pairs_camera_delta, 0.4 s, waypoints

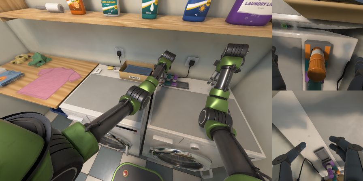R 519 -71 675, 0 69 73, -66 55 -52, 62, tips 0 -40 145, 12 39 146, -12 39 146. L 222 -100 843, -1 70 71, 26 -68 68, 126, tips 0 102 127, 12 -102 129, -12 -102 129. Base. Camera 583, 0 -69 -73

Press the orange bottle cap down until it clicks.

R: position x=+0 y=+0 z=+0 grip=+1 thumb thumb_x=+0 thumb_y=+0 thumb_z=+0 index index_x=+0 index_y=+0 index_z=+0 middle middle_x=+0 middle_y=+0 middle_z=+0 | L: position x=+0 y=+16 z=+16 rotation rx=+1.2 ry=+0.5 rz=-0.4 thumb thumb_x=+0 thumb_y=+1 thumb_z=-1 index index_x=+0 index_y=+1 index_z=+0 middle middle_x=+0 middle_y=+0 middle_z=+0 | base forward=+0 left=+0 turn_left=+0.0
